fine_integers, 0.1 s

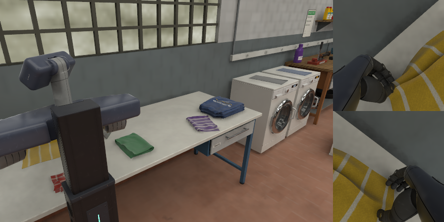R 721 -121 816, 2 0 -100, 100 -5 2, 54, tips 14 12 124, 21 81 125, 4 81 125, -13 82 121, -28 84 110. L 727 122 826, 3 0 -100, -100 8 -3, 0, tips 16 -44 122, 21 -59 125, 3 -58 125, -12 -54 121, -27 -55 109. Base. Camera -818 187 1611, 72 -57 -40, -62 -79 0
72058,-12128,81556,22679,21516,298,5449,1425,1191,12431,2108,8141,12546,386,8140,12510,-1265,8199,12130,-2779,8376,10951,72664,12160,82595,-21193,22929,-277,0,1621,-4447,12193,2092,-5873,12510,342,-5795,12476,-1207,-5351,12142,-2718,-5531,10923,0,0,0

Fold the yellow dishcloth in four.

71938,-12197,81129,22686,21489,287,4740,1525,1897,12377,2108,7788,12546,386,7986,12510,-1264,7600,12130,-2779,7776,10951,72701,12167,82576,-21198,22927,-273,0,1720,-5576,11678,2068,-4914,12200,381,-5335,12281,-1208,-5344,12143,-2713,-5526,10924,2,-2,0
